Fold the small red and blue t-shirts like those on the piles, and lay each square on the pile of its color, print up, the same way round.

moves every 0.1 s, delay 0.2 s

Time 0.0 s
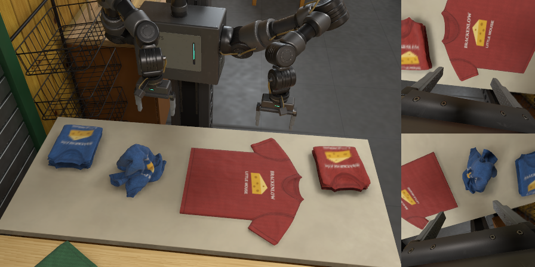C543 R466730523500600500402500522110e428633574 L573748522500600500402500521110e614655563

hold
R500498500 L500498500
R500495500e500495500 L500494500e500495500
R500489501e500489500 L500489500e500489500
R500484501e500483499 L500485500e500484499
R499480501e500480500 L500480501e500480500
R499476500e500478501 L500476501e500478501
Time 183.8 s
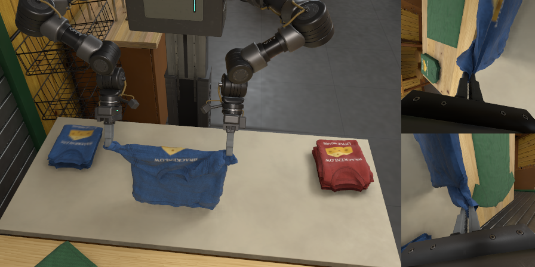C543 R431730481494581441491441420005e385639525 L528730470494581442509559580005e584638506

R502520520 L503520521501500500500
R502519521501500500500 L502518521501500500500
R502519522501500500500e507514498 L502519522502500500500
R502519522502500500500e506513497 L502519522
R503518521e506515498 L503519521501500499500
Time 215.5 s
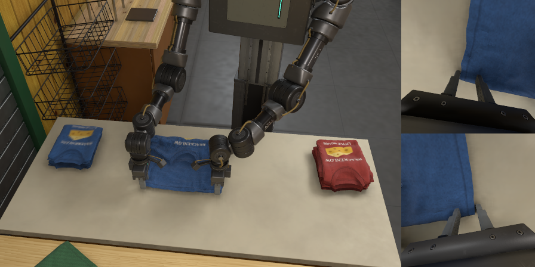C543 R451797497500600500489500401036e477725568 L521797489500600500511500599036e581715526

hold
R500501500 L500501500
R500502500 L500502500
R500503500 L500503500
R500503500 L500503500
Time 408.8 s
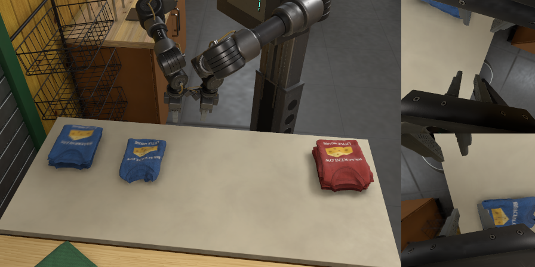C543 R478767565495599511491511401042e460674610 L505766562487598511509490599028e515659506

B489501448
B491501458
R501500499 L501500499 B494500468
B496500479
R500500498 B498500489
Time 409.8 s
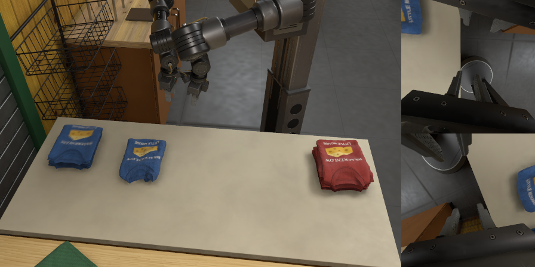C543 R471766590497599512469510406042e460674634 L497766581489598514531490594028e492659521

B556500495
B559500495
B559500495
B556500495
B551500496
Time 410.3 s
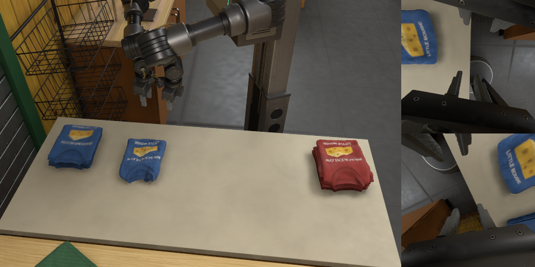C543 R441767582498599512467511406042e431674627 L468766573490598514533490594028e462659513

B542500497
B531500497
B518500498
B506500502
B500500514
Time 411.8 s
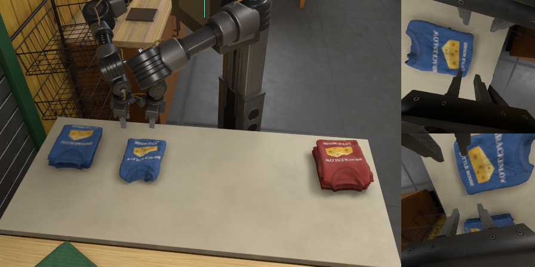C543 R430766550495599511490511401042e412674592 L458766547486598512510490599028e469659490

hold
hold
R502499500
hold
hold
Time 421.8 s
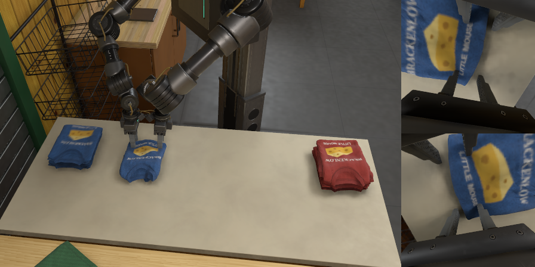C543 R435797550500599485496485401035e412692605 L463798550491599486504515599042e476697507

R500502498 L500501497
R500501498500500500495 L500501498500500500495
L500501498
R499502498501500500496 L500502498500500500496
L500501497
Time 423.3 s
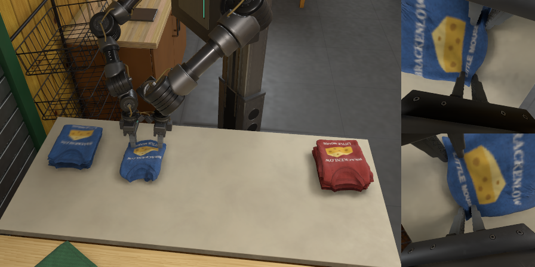C543 R435797548500599485496485401009e413691603 L463797547491598485504516599010e477697504

R499503500500500500495 L500502499500500500495
hold
hold
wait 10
R499499500 L500498498501500500500
R499493499502501501500 L500493497
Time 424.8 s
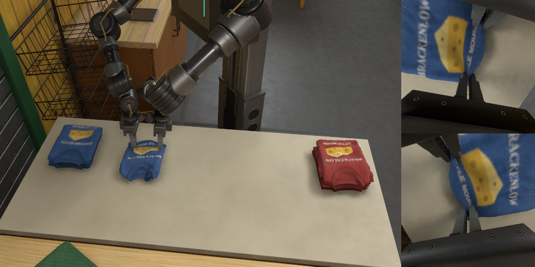C543 R435797547500599485496485401007e413691603 L463797547491598485504516599006e477697504

R498487498 L500486496502501500500
R499481496502501501500 L501480496
R499477497502501501500 L501477495502501501500
R499475496502501500500 L500475495502501501500e497482486
R498474495502501500500 L499473494502502501500e496479485
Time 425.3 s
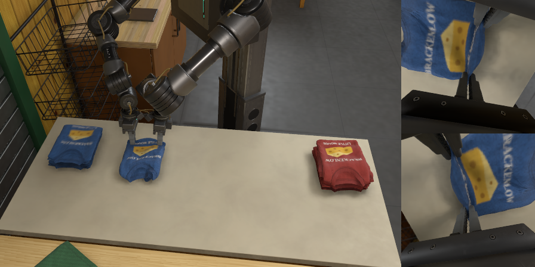C543 R435790546499599487495487401006e411687601 L463790545490599488505513599006e477692499

R499474495503501501500 L498473493502502501500e498480485
R499474494503501501500 L499474492502501501500e499481485
R499474493502502501500 L499475492502501501500
R498475493500502501500 L498475492500502501500
R497475493498502501500 L496475491498503501500e490473496
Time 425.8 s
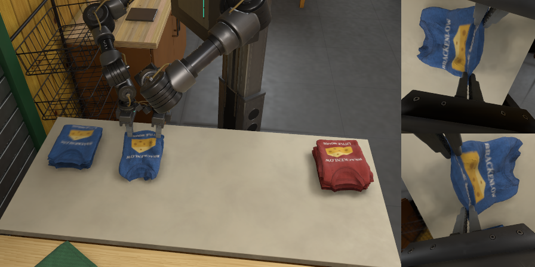C543 R434776544497600491493491401006e410678597 L462776541487599492507509599006e476681491

R495475493498503501500 L494475491498503501500e487467498
R494476493498503501500 L494475490498502502500e491470497
R493476491498502501500 L494475489498502502500e495474495
R493476490498502501500 L493476487498503501500e495470496
R493476489498503502500 L493477487498503501500e494466497
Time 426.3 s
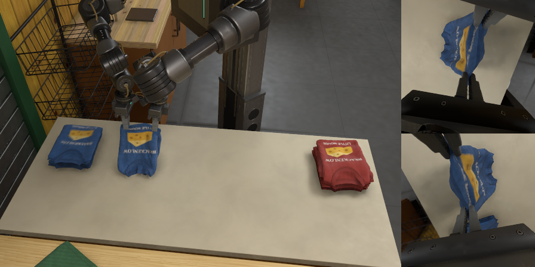C543 R432763540495599489488488401006e407669596 L460762536484598490511512599006e471666488

R493477490498503502500 L493477487497503502500e496470497
R492477490498503501500 L492477487497503502500e500476495
R492477489497502501500 L491477487498503501500e504479492
R491478488497503502500 L490478486498503501500e505479492
R491479488498503502500 L491479485498503502500e506479490
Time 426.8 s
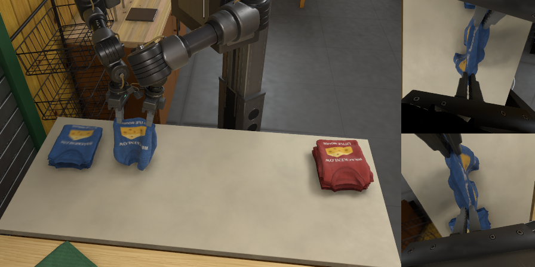C543 R428750534492599485484484403006e406661594 L456750529480597487516517597006e471651485

R491479487498503502500e502477493 L490480484498503502500e507480490
R490480487498503502500e502474493 L490480485498503501500
R489481487498503501500e503480493 L489480484498503501500
R489481486498503501500e503485495 L488481484498503502500
R490484488498502501500 L488484485498502502500
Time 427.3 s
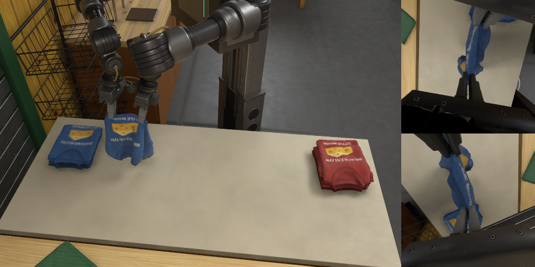C543 R422739527488598482479479404006e407650591 L450738521477596485521520596006e475641479

R491486489498502502500 L490487488498502501500
R494491492 L494491491
R496494495 L496494494499501501500
R498497498 L498497497
hold
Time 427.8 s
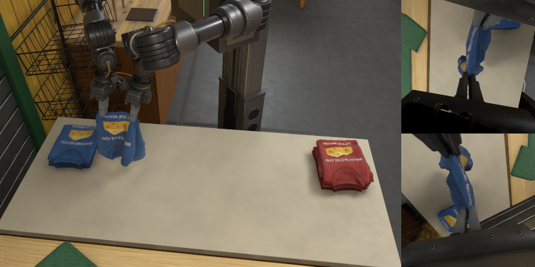C543 R418731521485597480476477406006e408646589 L445731514475595483524523594006e478635476

R499500500500501500500
hold
hold
hold
hold
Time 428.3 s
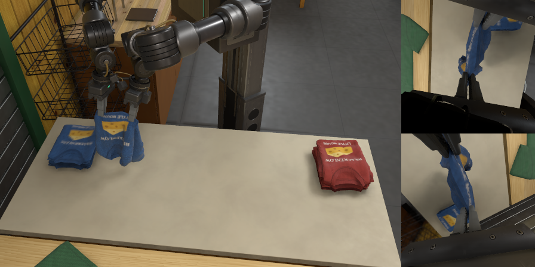C543 R417731521485597480476477406006e408646589 L445731514474595482524524594006e478635476

hold
hold
hold
L500499500
hold
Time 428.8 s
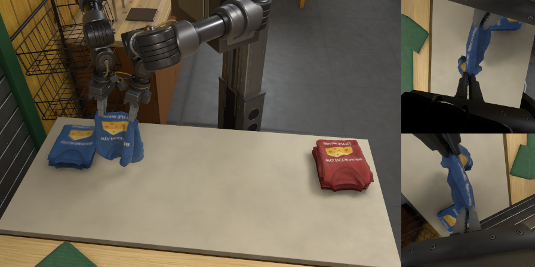C543 R417731521485597480476477406006e408646589 L445731514474595482524524594006e478635476

hold
hold
hold
hold
hold
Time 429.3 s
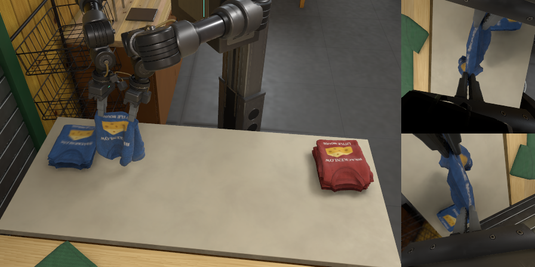C543 R417731521485597480476477406006e408646589 L445731514474595482524524594006e478635476

hold
hold
hold
hold
hold
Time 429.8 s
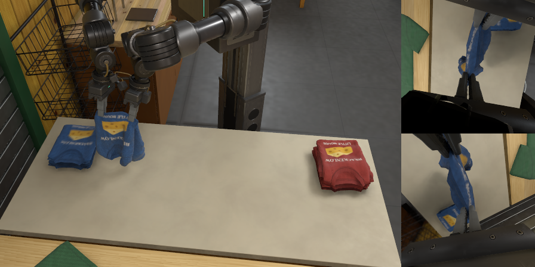C543 R417731521485597480476477406006e408646589 L445731514474595482524524594006e478635476

hold
hold
hold
B500500498
B500500488
B500500475
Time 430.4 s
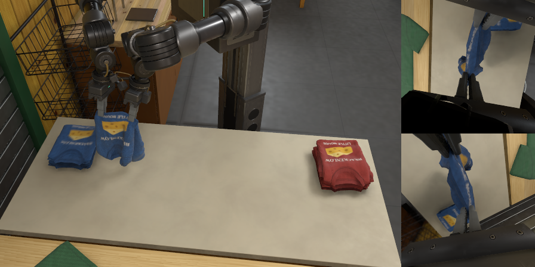C543 R417731521485597480476477406006e408646589 L445731514474595482524524594006e478635476

R499500502 L499500502 B500500470
B500500480
hold
R502499498 L502499498
hold
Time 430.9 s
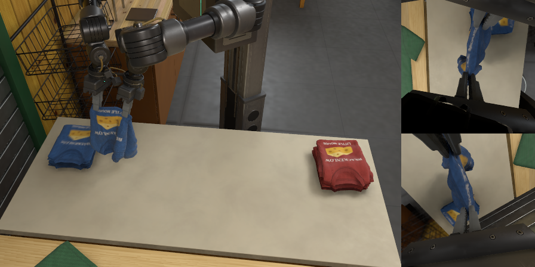C543 R411731530484597481469476408006e407646598 L438731521473595484531524592006e469635480

hold
hold
hold
hold
hold
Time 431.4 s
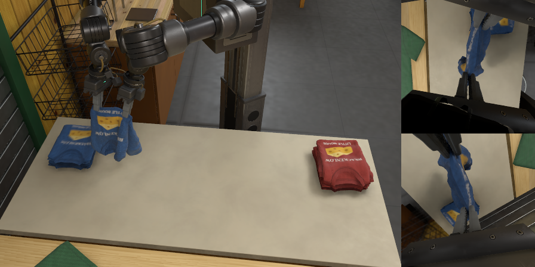C543 R412731529484597481469477408006e407646598 L439731519473595484530524592006e469635480

hold
hold
hold
hold
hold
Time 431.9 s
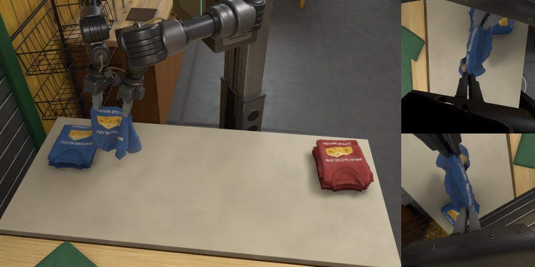C543 R412731529484597481469477408006e407646598 L439731520473595484530524592006e469635480

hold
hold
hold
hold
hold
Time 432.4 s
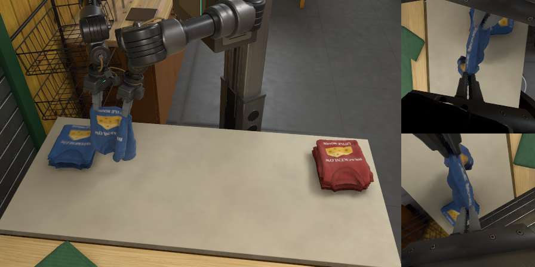C543 R412731529484597481469477408006e407646598 L439731520473595484530524592006e469635480

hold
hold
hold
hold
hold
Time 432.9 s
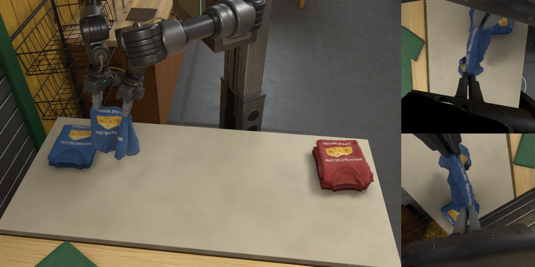C543 R412731529484597481469477408006e407646598 L438731520473595484530524592006e469635480

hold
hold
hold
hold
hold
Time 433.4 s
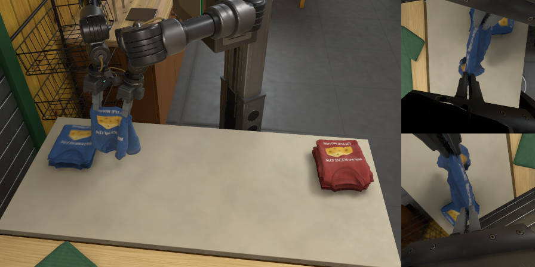C543 R412731529484597481469477408006e407646598 L439731520473595484530524592006e469635480

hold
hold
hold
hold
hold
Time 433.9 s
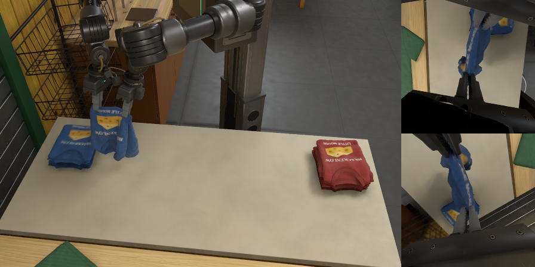C543 R412731529484597481469477408006e407646598 L439731520473595484530524592006e469635480

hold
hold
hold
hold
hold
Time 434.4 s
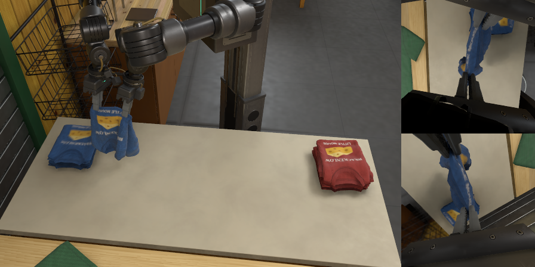C543 R412731529484597481469477408006e407646598 L439731520473595484530524592006e469635480

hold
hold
R500499500 L500499500
Re500501500 Le501500500
hold
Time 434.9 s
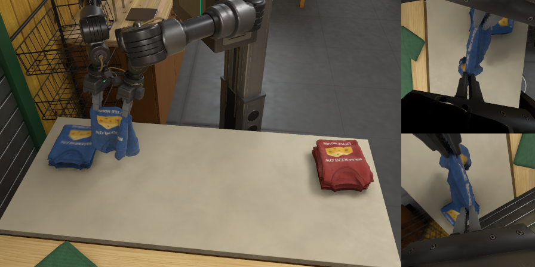C543 R412731529484597481469477408006e407646598 L439731520473595484530524592006e469635480

Re499504501 Le502501500
Re499505501 Le502501500
Re499507501 Le503503500
R500498500e499505501 Le503502500
Re500506501 Le503503500
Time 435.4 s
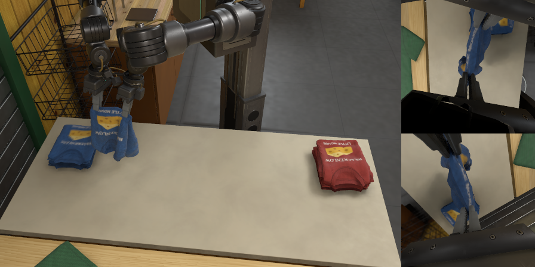C543 R412731529484597481469477408006e407648598 L438731520473595484530524592006e470636479

Re500505501 Le504502500
Re500507501 Le505503500
Re501507501 Le505503501
Re501506501 Le505503501
Re501507501 Le505503500
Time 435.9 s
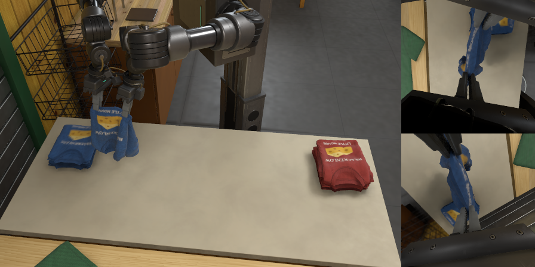C543 R412731529484597481469477408006e407652599 L438731520473595484530524592006e473638479

Re501506501 Le505504500
R500501500e501506501 Le505504501
Re501504501 L501501500e504503501
Re501503500 Le503502501
hold
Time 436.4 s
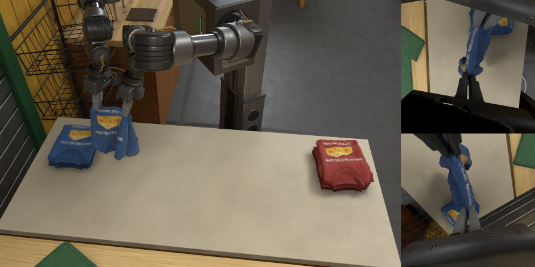C543 R412731529484597481469477408006e407655599 L438731520473595484530524592006e475640480

hold
hold
hold
hold
hold
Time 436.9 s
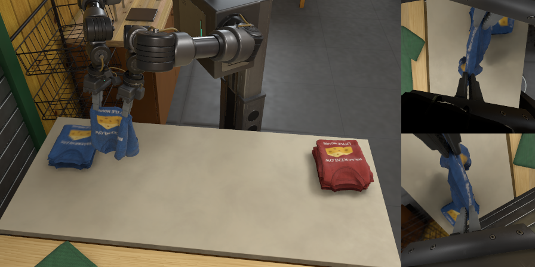C543 R412731529484597481469477408006e408655599 L439731520473595484530524592006e476640480

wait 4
R495500499499500500500 L495500500499500500500
R488500498498499500500e498496505 L489499499498499500500e494493511
R481500496497499500500e497491507 L482499498497498500500e493487515
R475499495496498500500e497490508 L476499498496498500500e490485521
R471499494495498500500e495493509 L473499497495498499500e487487525
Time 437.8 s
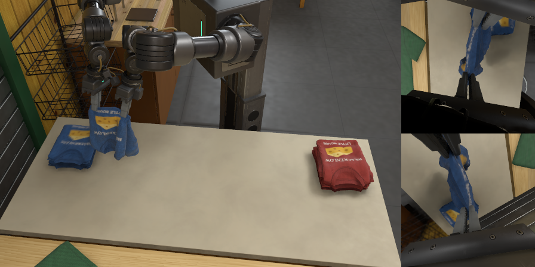C543 R409731528484597479470475408006e407653601 L435731519473595482529526592006e474637483

R469499492494497501500e494498509 L470499496495497500500e485493525
R469499491494497501500 L469499496494497500500
R468499491494497500500 L470499495494497500500
R468499491494497500500 L470499495494496500500
R469499491493497501500 L470499495493496500500
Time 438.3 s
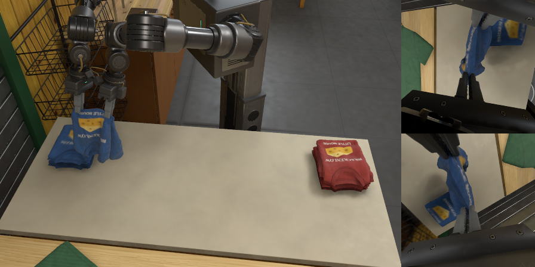C543 R393730524485594470475467409006e404653605 L420730517476593472525534591006e466635496

R469499491492496501500 L470499495492496500500
R468499491492496500500 L470499495492496500500
R469499490492496500500 L470498494492496500500
R469499488491496501500 L471499492491495500500
R471499487490495501500 L472499490490494500500e484513541
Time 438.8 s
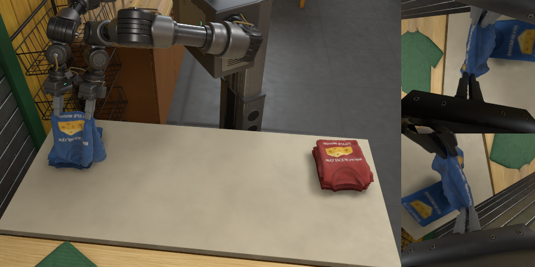C543 R375730519488589457481455413006e402658607 L403730514479589459518545587006e457639511

R473498486489494501500 L474499490489494500500e484517544
R478498487488494501500 L478498490488494499500
R483498487488495501500 L484499489488494499500
R489504487490496501500 L491504489489495500500
R495510486491497501500 L496511488490496501500
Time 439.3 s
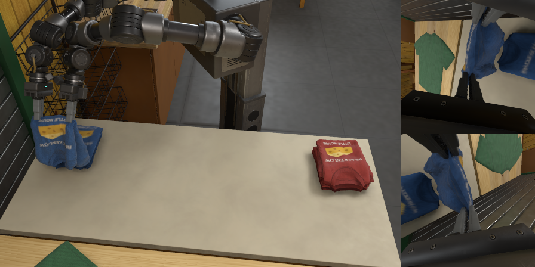C543 R361730512492579440490439421006e401666607 L390730509486580441510560579006e449650532

R499517490493498501500 L499517490493498501500
R500520494 L500519494496499500500e497519509
R500516497498500500500 L500516497497500500500e498513508
R501511498498500500500 L501511499e499508504
L501505500e499504503
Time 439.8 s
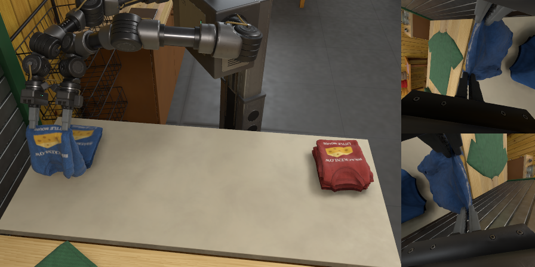C543 R359737507494572431494430428006e402675605 L388737504489571431506570571005e447661539

R500501500 L501501500
hold
hold
hold
hold
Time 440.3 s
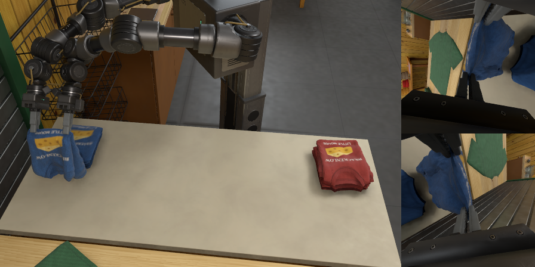C543 R359739507494571430494429429006e402676605 L388739504489571430506571571005e447661539

hold
hold
hold
hold
hold
